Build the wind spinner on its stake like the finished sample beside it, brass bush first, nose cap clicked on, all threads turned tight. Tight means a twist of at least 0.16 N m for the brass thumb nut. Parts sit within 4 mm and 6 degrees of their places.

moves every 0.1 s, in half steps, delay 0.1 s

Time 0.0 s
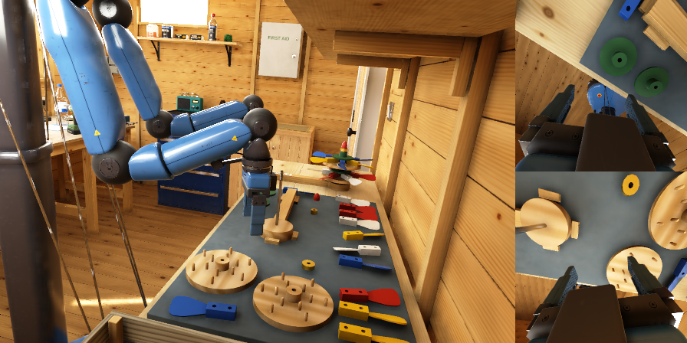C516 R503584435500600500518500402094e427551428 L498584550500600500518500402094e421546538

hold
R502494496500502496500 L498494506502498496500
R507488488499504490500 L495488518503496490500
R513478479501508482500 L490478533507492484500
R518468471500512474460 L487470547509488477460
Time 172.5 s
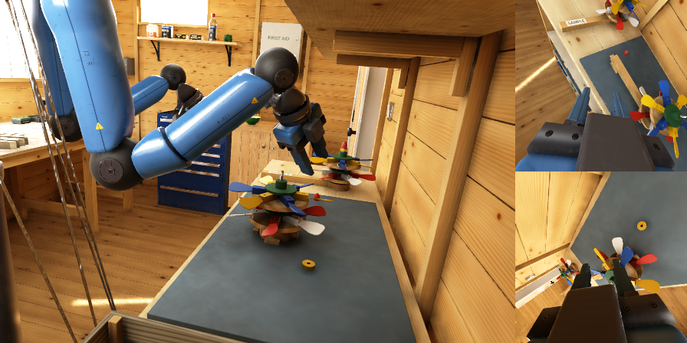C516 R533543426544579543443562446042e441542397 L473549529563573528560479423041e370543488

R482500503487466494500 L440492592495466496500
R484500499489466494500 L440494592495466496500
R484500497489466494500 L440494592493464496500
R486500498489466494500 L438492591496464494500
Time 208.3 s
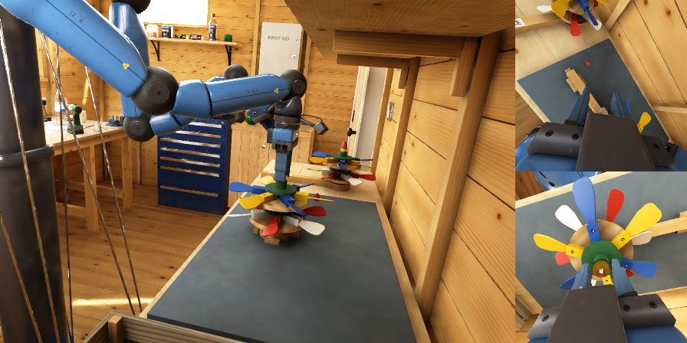C516 R520563462500600500519500598040e448511429 L524545519568573508546466418041e415543506

R500500500500436500500
hold
hold
hold
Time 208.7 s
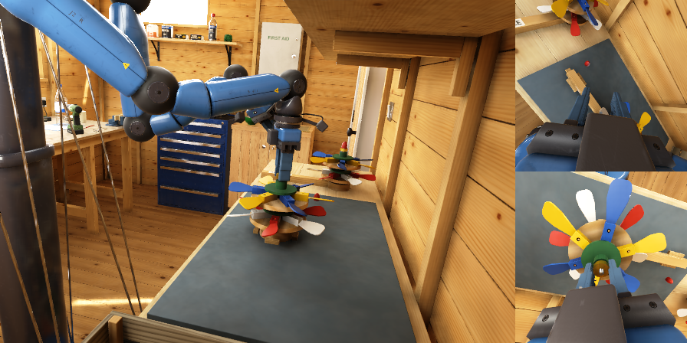C516 R520563462500600500480500598028e448511429 L524545519568573508546465418041e415543506

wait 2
R499500498500546500500
R499500498500592500500
R499500498500606500500
R500500500500608500500
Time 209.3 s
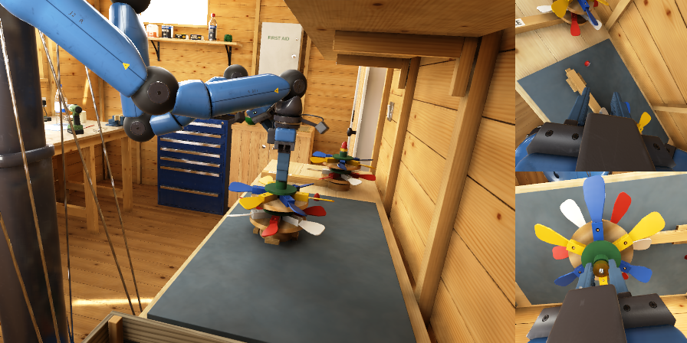C516 R520563462500600500524500597028e448511429 L524545519568573508546465418041e415543506

R500500500500610500500
R500500500500610500500
R500500500500610500500
R500500500500610500500
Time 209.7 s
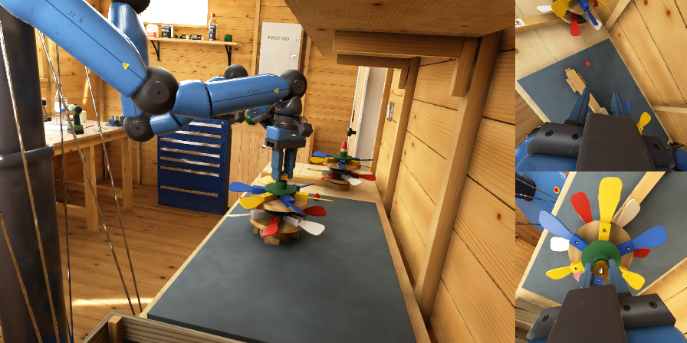C516 R520563462500600500588500548028e448511429 L524545519568573508546466418041e415543506

R500500500500610500500
R500500500500610500500
R500500500500608500500
R500500500500608500500
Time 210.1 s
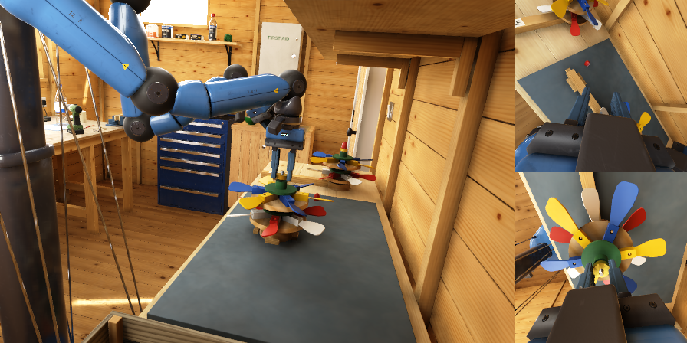C516 R520563462500600500594500467028e448511429 L524545519568573508546466418041e415543506

R500500500500608500500
R500500500500610500500
R500500500500610500500
R500500500500610500500
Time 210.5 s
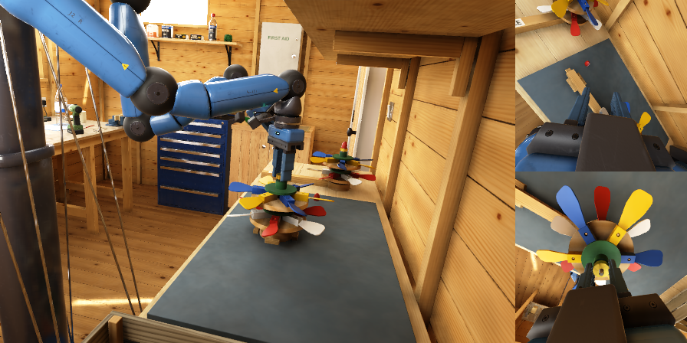C516 R520563462500600500539500408028e448512429 L524545519568573508546465418041e415543506

R502500499500610500500
R502500499500608500500
R502500499500610500500
R502500499500610500500
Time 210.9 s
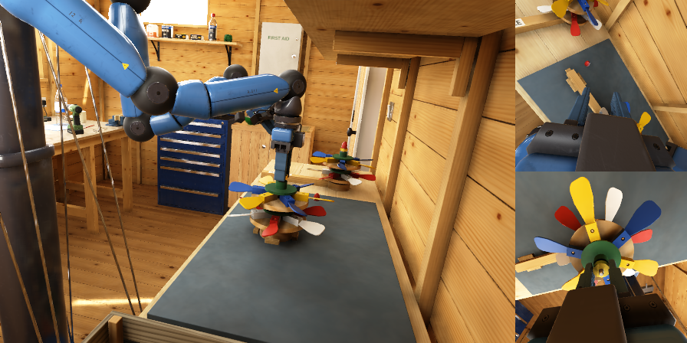C516 R520563462500600500458500409028e448511429 L524545519568573508546465418041e415543506

R500500500500608500500
R500500500500608500500
R499500498500610500500
R501500497500610500500
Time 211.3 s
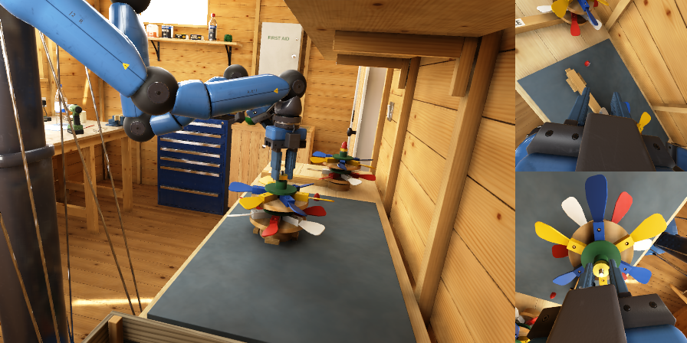C516 R520563462500600500405500470028e448511429 L524545519568573508546465418041e415543506

R501500497500610500500
R499500498500610500500
R499500498500610500500
R499500498500602500512
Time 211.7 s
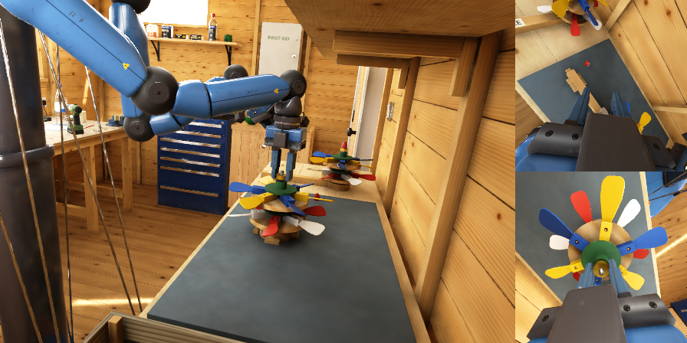C516 R520563462500600500414500551028e448511429 L524545519568573508546465418041e415543506

R499500498500562500500
hold
R499500498500504500500
R500500500
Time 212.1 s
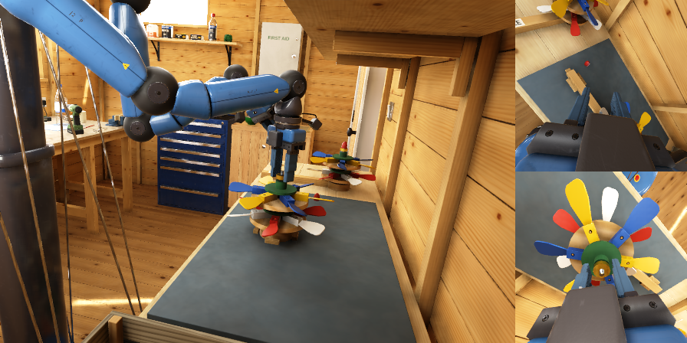C516 R520563462500600500439500579040e448511429 L524545519568573508546465418041e415543506

hold
R500500500500490500500
R500500500500452500500
R498498501500412500500
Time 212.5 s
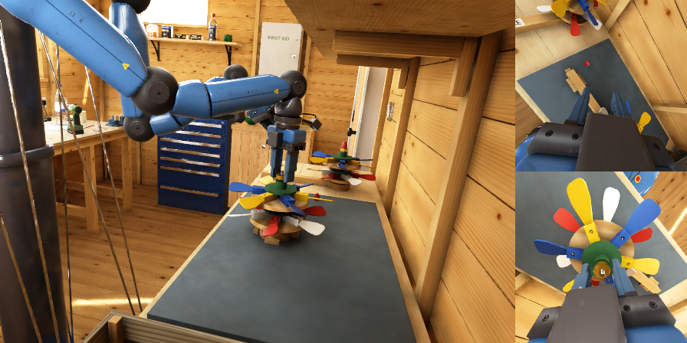C516 R520564462500600500433500574040e448511429 L524545519568573508546466418041e415543506

R498498501500396500500
R500500500500392500500
R500500500500390500500
R500498500500390500500
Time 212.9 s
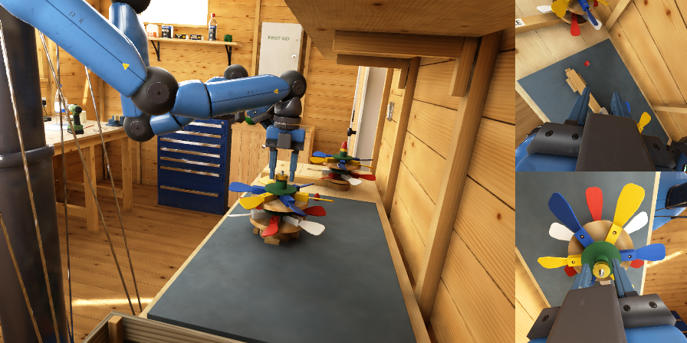C516 R520564462500600500400500505040e448511429 L524545519568573508546466418041e415543506

R500498500500392500500
R500500500500392500500
R500500500500392500500
R498500501500390500500
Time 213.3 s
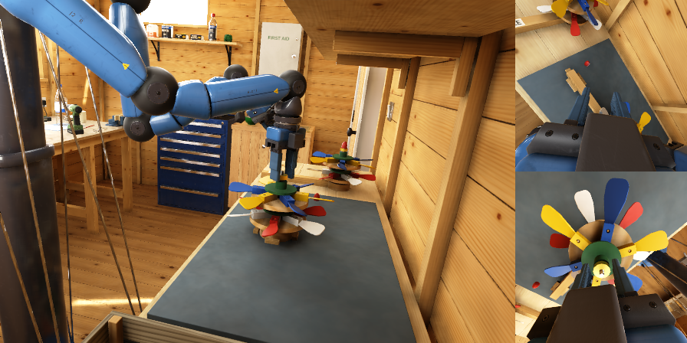C516 R520563462500600500429500430040e448511429 L524545519568573508546466418041e415543506

R498500501500390500500
R499500498500390500500
R499498498500392500500
R500498500500392500500
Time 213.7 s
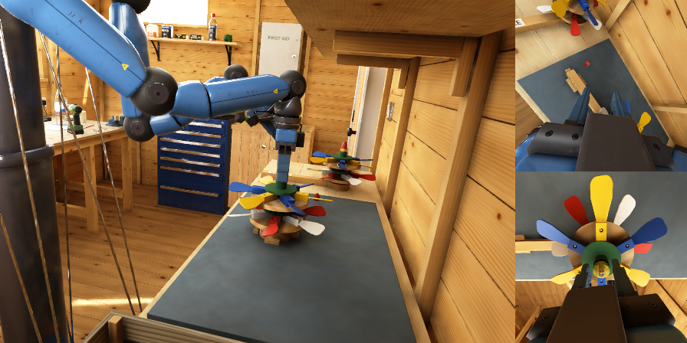C516 R520563462500600500505500400040e448512429 L524545519568573508546466418041e415543506

R500500500500390500500
R500500500500390500500
R500500500500392500500
R500498500500392500500
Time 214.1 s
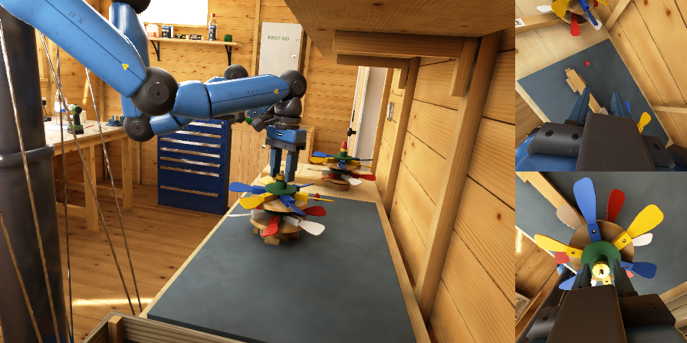C516 R520563462500600501577500436040e448512428 L524545519568573508546466418041e415543506

R500498500499392498500
R498500501499390498500
R498500501498390501500
R500500500498392501500
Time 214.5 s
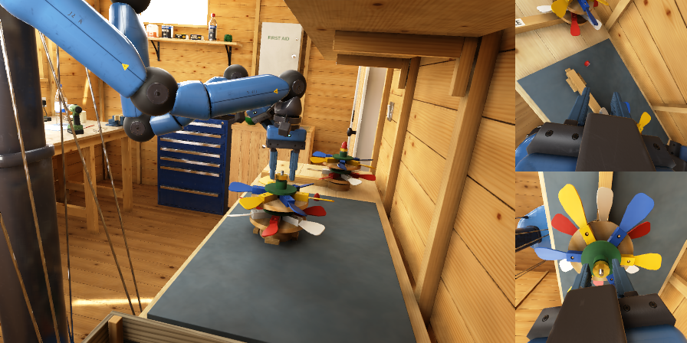C516 R520563462500600500599500514040e448512429 L524545519568573508546466418041e415543506

R500498500500392500500
R500498500500390500500
R499498498500390500500
R500500500500392500460
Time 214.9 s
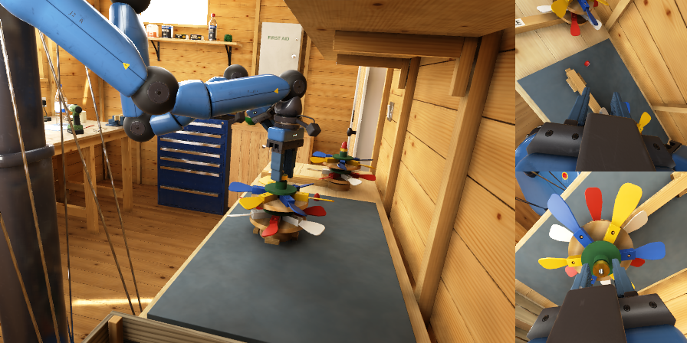C516 R520563462500600500556501583040e448511429 L524545519568573508546466418041e415543506

R500500500500392500500
R500498500500398500500
R500500500500436500500
R498500501500478500500
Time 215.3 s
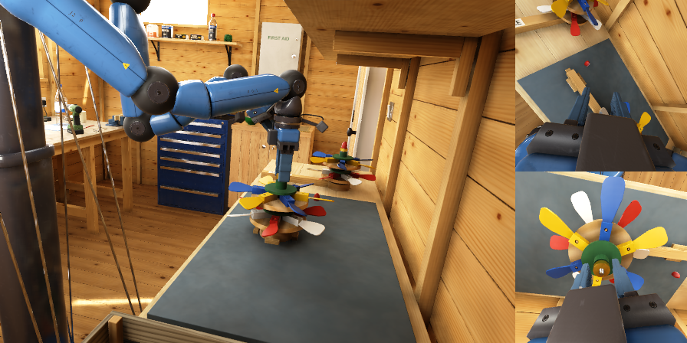C516 R520563462500600499484501599040e448511429 L524545519568573508546466418041e415543506

hold
hold
hold
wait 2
R499500498500546500500
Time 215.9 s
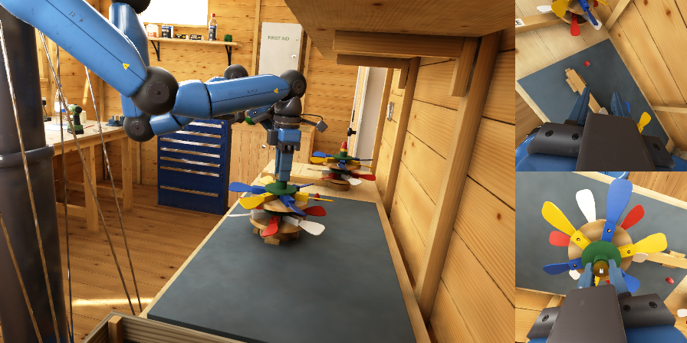C516 R520563462500600499480501598028e448511429 L524545519568573508546466418041e415543506

R499500498502592499500
R500500500500608500500
R500500500500610500500
R500500500502608499500
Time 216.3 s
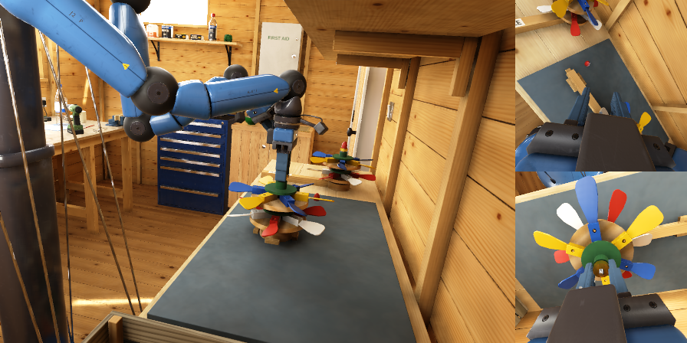C516 R520563462500600499534501594028e448511429 L524545519568573508546465418041e415543506

R500500500500608500500
R500500500500610500500
R500500500502610499500
R500500500500608500500
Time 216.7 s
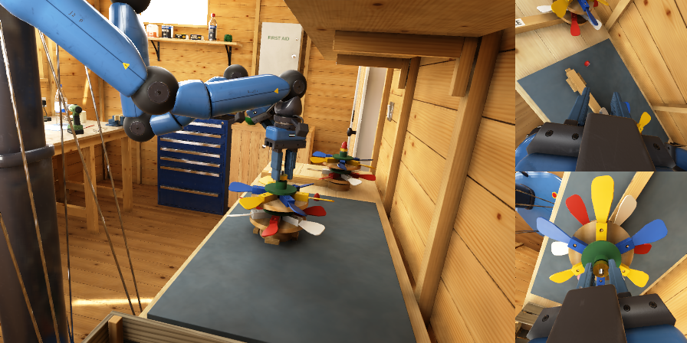C516 R520563462500600500593501538028e448511429 L524545519568573508546466418041e415543506

R500500500500608500500
R500500500500610500500
R500500500500610500500
R500500500500610500500
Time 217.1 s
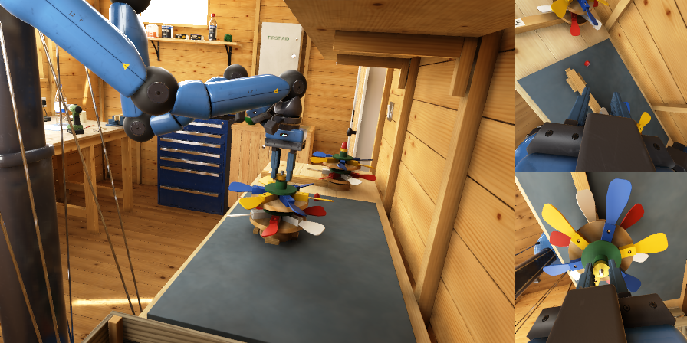C516 R520563462499600500590501457028e448511429 L524545519568573508546466418041e415543506

R500500500500608500500
R500500500500608500500
R500500500500610500500
R500500500500610500500
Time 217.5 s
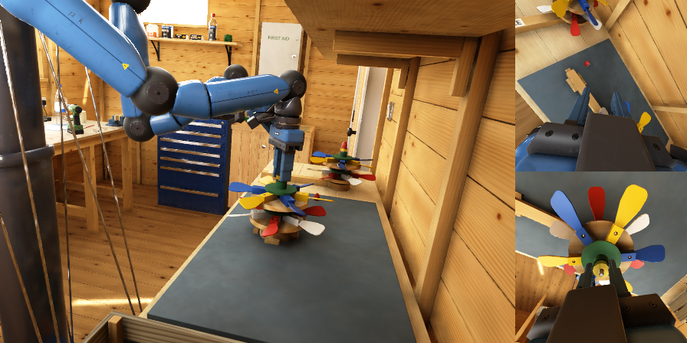C516 R520563462500600500529500404028e448511429 L524545519568573508546466418041e415543506

R500500500500608500500
R500500500500610500500
R502500499500610500500
R502500499500608500500
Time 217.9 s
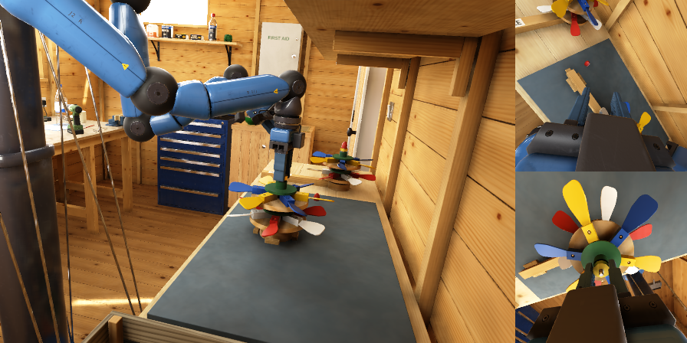C516 R520563462500600500449500414028e448512429 L524545519568573508546466418041e415543506

R500500500500608500500
R500500500500610500500
R500500500500610500500
R499500498500612500500
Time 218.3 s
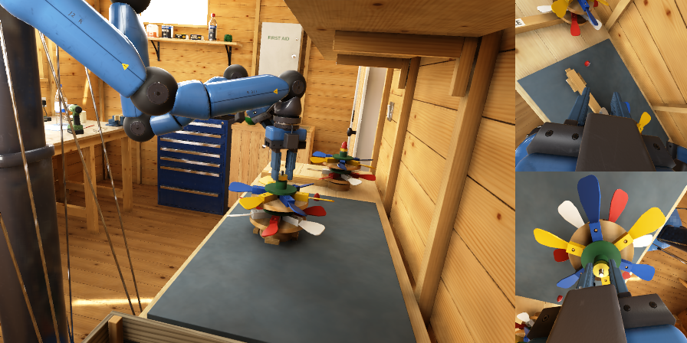C516 R520563462500600500402500479028e448512429 L524545519568573508546465418041e415543506

R500500500500612500500
R500500500500612500500
R500500500500604500510
R502500499500566500500
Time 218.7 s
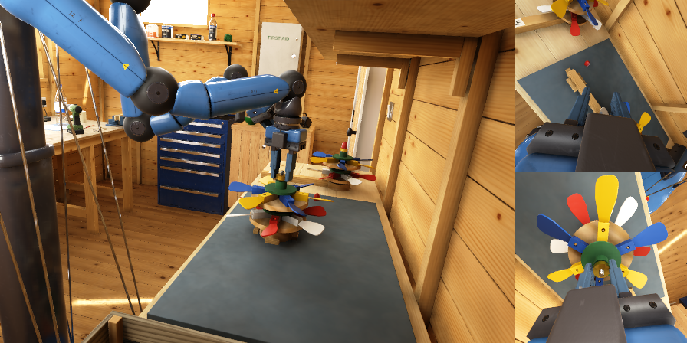C516 R520564462500600500419500558030e448511429 L524545519568573508546466418041e415543506

hold
hold
hold
R498498501
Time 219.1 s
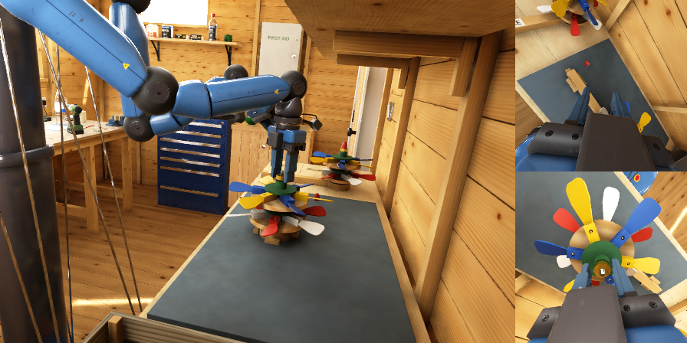C516 R520564462500600500439500579040e448511429 L524545519568573508546466418041e415543506

hold
hold
hold
R500482500 L512512505503502501500
R498464496499502498500 L527526513506504504500
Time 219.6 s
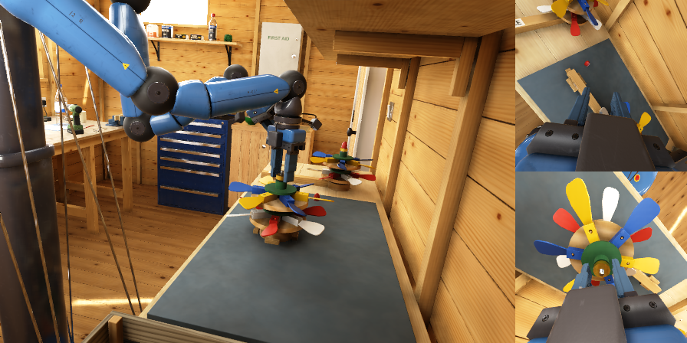C516 R520563462500600500438500579040e448511429 L524545519568573508546466418041e415543506

R495456478500502496500 L544540520510506506500
R490456454498502492500 L556552526514510506493
R483470428496504488500 L565560530516512505500
R479484410495506487500 L570564532517512507500
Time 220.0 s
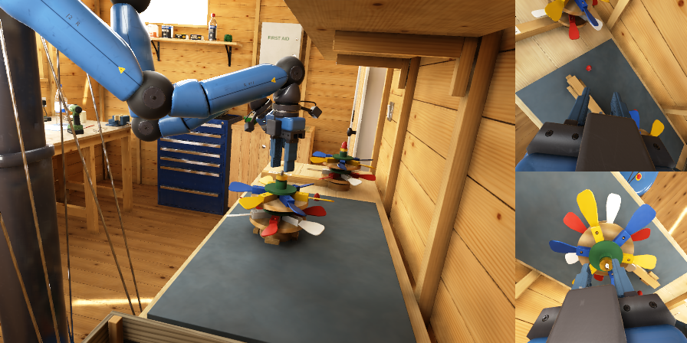C516 R519555457504600499440503580040e446515426 L533554523566575510543473414041e422542507

R475494403495506485500 L570566532515510508500
R473498399492506484500 L570568532517510507500
R474498401492506484500 L568568533517512507500
R475498403493506486500 L566570532515512508500
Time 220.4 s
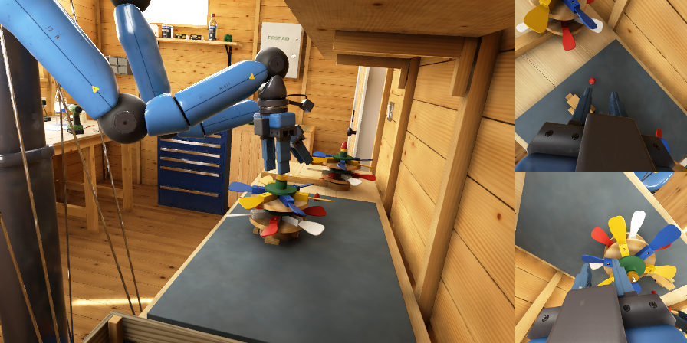C516 R514552436515599495444513582040e435526416 L549569530562577513536487408034e435539509

R473498402493506486500 L557568529514508506500
R471498403493506486500 L545564522512506505500
R471496403493508486500 L526552511506506504500
R469494404493508486500 L510538506503502501500
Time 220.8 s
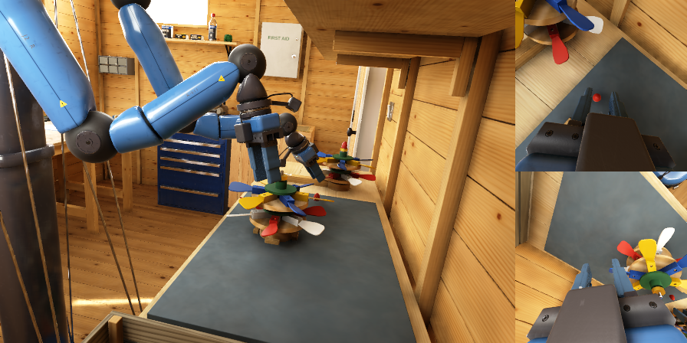C516 R508552415526596490450523583040e424534407 L561584536559579517530498405034e448534512

R466492403493506486500 L501520502502500499500
R469492404493506486500
R469494404493508486500
R469494404493508486500
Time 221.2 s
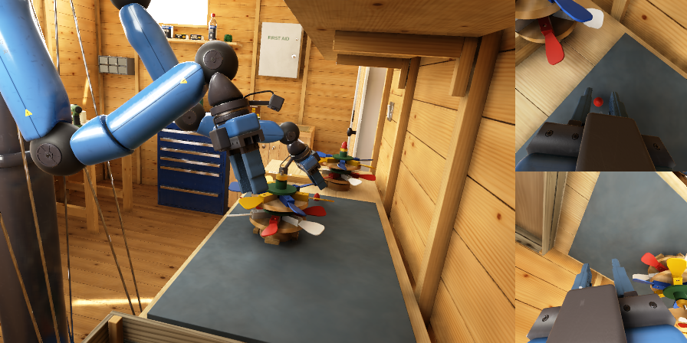C516 R501550393536592484457532585040e412539401 L563590537559579518529500404034e450533512

R467494405491506487500
R467492405491508487500
R467492405492508484500
R465492405492508484500
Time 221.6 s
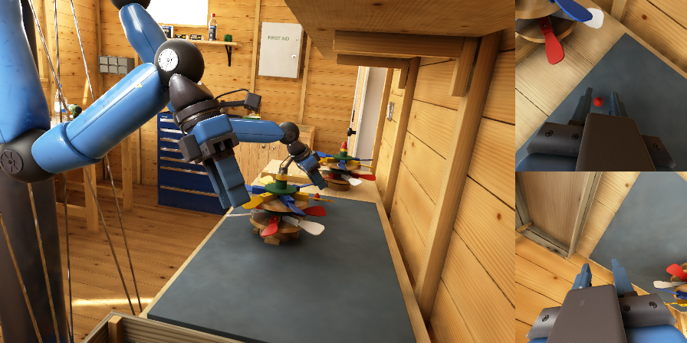C516 R494549372545586476466541585040e402541397 L563590537559579518529500404034e450533512

R465492405491508487500
R466490407491508487500
R469490413491508487500
R473492424492508488500
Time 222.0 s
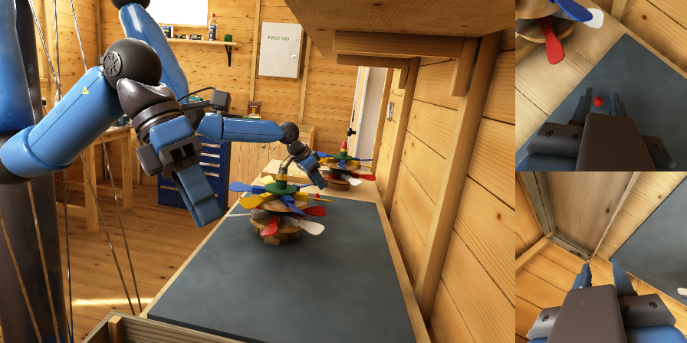C516 R486547351553579469476549584040e393543396 L563590537559579518529500404034e450533512

R478494444495506489500
R485496463496504493500
R493498481
R497500495
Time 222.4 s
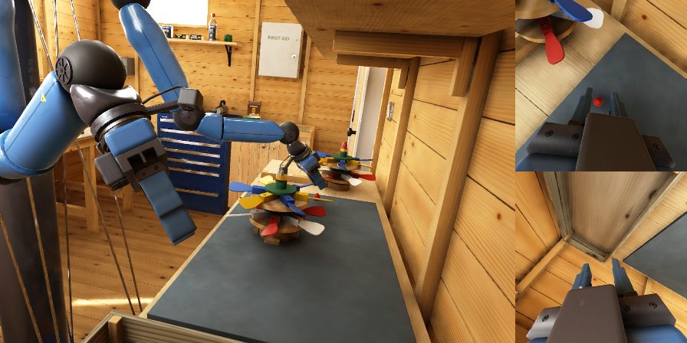C516 R482545338557573463484554582040e390543397 L563590537559579518529500404034e450533512

hold
hold
hold
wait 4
L499514498
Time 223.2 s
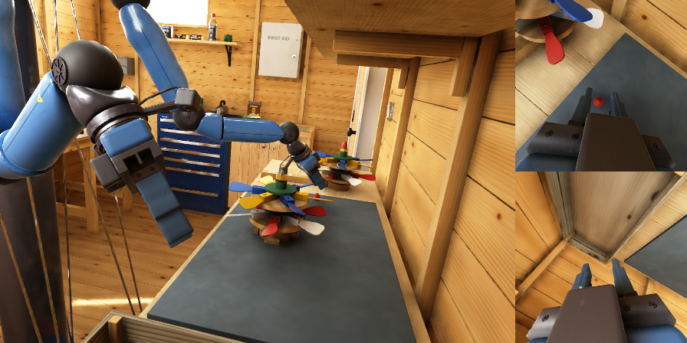C516 R481546337557573463484554582040e390543397 L563590537559579518529500404034e450533512

L499530498
L497538499
L498540501501500502466
L500534500
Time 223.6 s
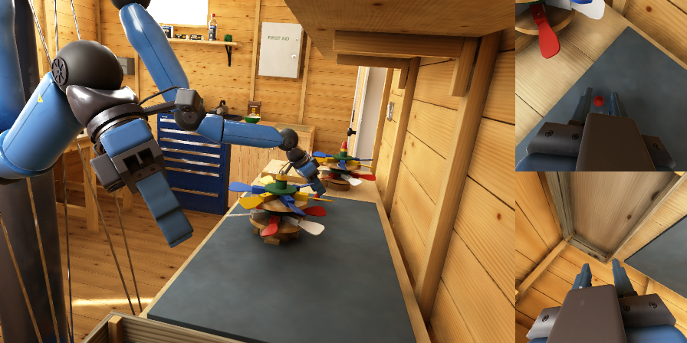C516 R481546337557573463484554582040e390543397 L562596536559579518529500404034e451533512

L500522500500500500500
L500510500
L498504501
hold
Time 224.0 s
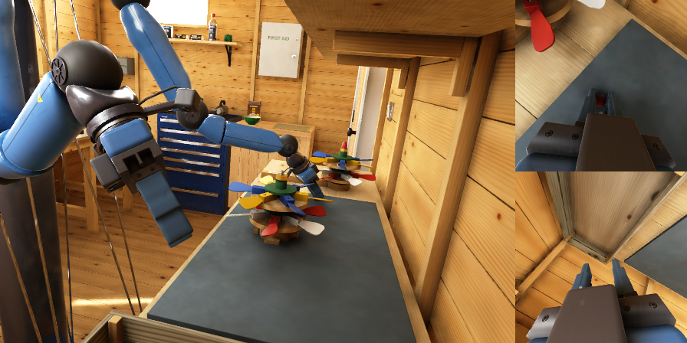C516 R481545337557573463484554582040e390543397 L563600536559579518529500404021e452532513

hold
L498486501
L498466496
L498442483500504500500
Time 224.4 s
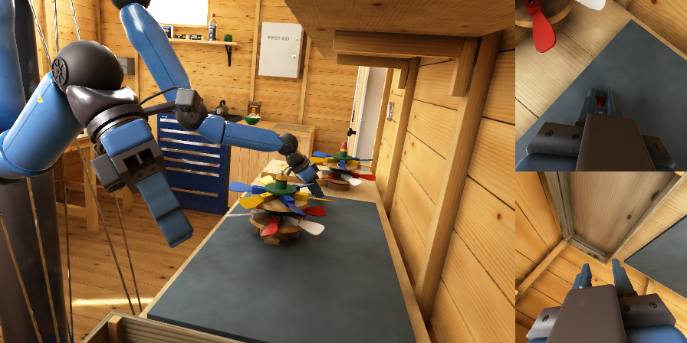C516 R481546337557573463484554582040e390543396 L563598536559579518529500404021e452532512

L494432465501508502500
L488434441499512503500
L484442420499518503500
L481446413499522503500
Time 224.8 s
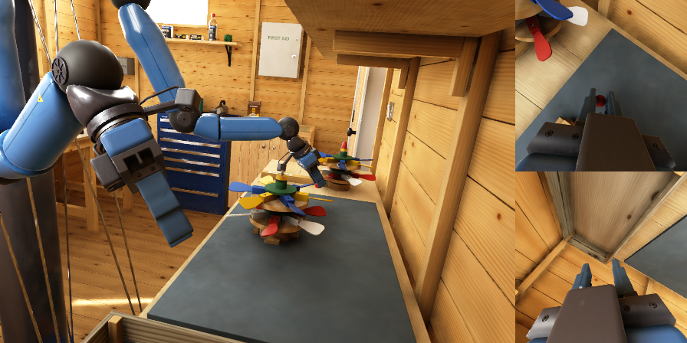C516 R481545337557573463484554582040e390543397 L561584527559580513522500402021e447535510

L476448413499522503500
L473450413499522503500
L469450413499522503500
L465450413498524501500
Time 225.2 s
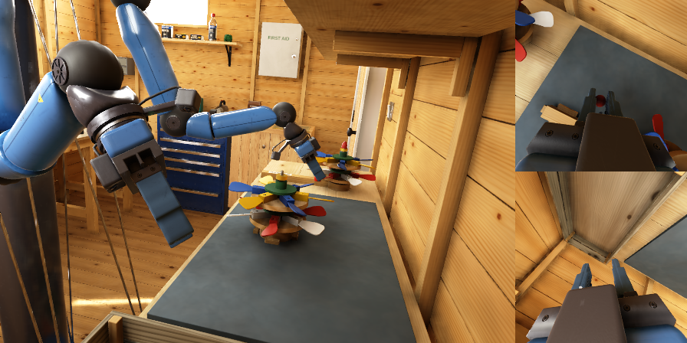C516 R481546337557573463484554582040e390543396 L555573507559581504505501400021e442537505

L460452413497524499500
L457454414497526499500
L453456416499526498500
L449456418499526498500
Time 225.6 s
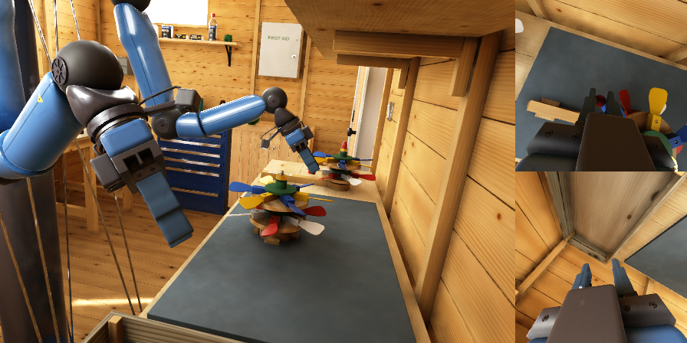C516 R481546337557573463484554582040e390543396 L546562488559581492487500401021e436539502

L446458420499528498500
L440460423499528498500
L436462427499528498500
L436466436499526498500
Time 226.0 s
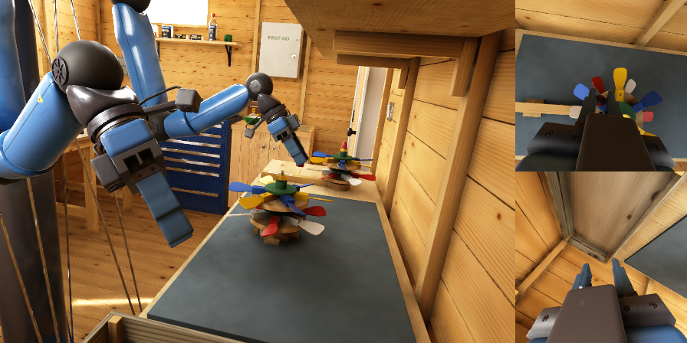C516 R481546337557573463484554582040e390543396 L533553471557580480467500406021e430540500

L442474447499522498500
L460494464499516498500
L478512482500510500500
L490512494
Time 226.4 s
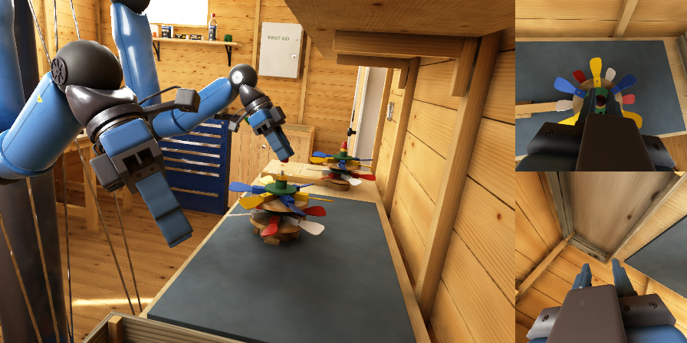C516 R481546337557573463484554582040e390543396 L522549461555579472453500412021e424542500

hold
hold
hold
L502506499
L504512500
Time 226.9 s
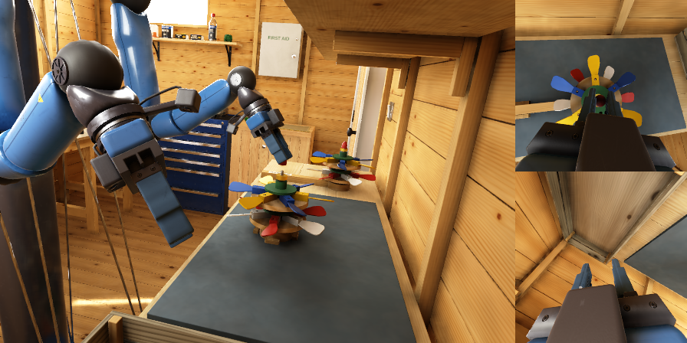C516 R481546337557573463484554582040e390543397 L522551461554579471453500412021e423542500

L503514501
L500514500
L500516500
L500516500
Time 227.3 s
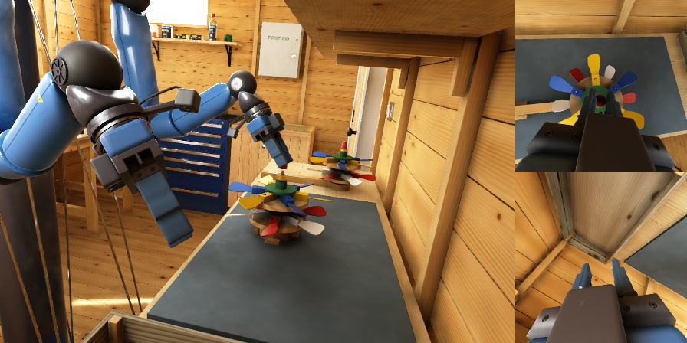C516 R481546337557573463484554582040e390543396 L522554461554579471453500412021e422542501

L500512500
L498514501500500500512
L500508500
hold
